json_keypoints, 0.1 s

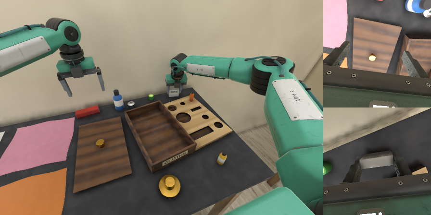R 789 -349 37, 26 -4 -97, -20 -98 -2, 60. L 689 80 207, 0 0 -100, 0 -100 0, 110. Base. Head -20 40. Camera 137 -30 527, 71 -26 -65, -35 -94 0
{"right": {"points": [757.8, -344.4, 153.2, 796.7, -309.8, 38.0, 780.9, -387.8, 36.7]}, "left": {"points": [688.8, 79.8, 327.0, 688.6, 15.1, 206.9, 688.6, 145.1, 207.2]}, "base": [0.0, 0.0, 0.000], "head": [-0.352, 0.701]}

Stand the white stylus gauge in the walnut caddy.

{"right": {"points": [755.7, -344.4, 172.9, 794.1, -311.6, 57.7, 779.1, -385.9, 56.5]}, "left": {"points": [688.4, 79.7, 327.3, 688.4, 14.9, 207.2, 688.3, 144.9, 207.4]}, "base": [0.1, 0.0, 0.000], "head": [-0.352, 0.703]}
